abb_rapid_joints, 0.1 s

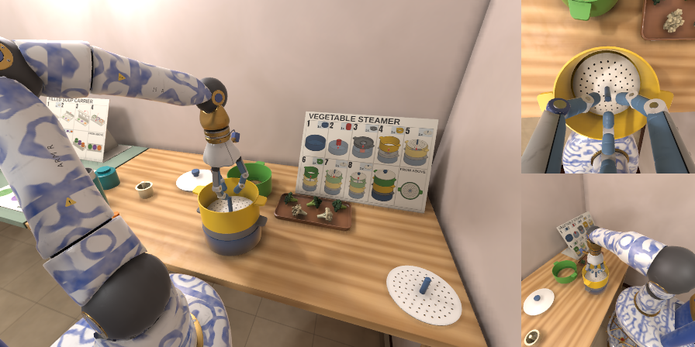R joints -81 34 -98 120 35 67 88, 410 14 163, 3 -5 -100, -50 -87 2, 27, tips 0 -21 146, 18 11 146, -18 11 146. Torso joints 437. Base. Camera -88 -261 540, 81 29 -51, 32 -95 -3
MoveAbsJ [-80.6,34.1,-97.5,119.7,35.1,66.8,87.7], vmax, fine, tool0;
g_MoveTo 26.8;
Set_thumb [0.0,-21.3,146.3];
Set_index [18.2,10.9,146.4];
Set_middle [-18.5,11.3,146.3];
Set_torso [436.6];
Set_base [0.0,0.0,0.0];

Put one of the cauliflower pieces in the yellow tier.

MoveAbsJ [-78.6,32.3,-97.9,115.3,32.3,70.3,86.1], vmax, fine, tool0;
g_MoveTo 46.1;
Set_thumb [0.0,-33.3,146.3];
Set_index [29.2,16.9,146.4];
Set_middle [-28.5,16.3,146.3];
Set_base [0.0,0.2,0.0];
